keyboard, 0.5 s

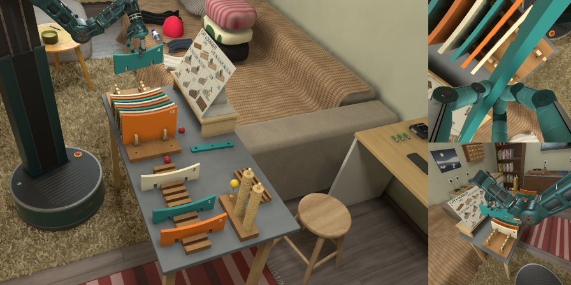R -263 913 1635, 1 100 -2, -60 2 80, 5, tips 0 -19 153, 6 3 149, -6 3 151. Base. Camera 2014, 8 66 75, 99 -11 0

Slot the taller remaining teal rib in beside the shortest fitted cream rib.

> a14 f67 w1 e7 z3
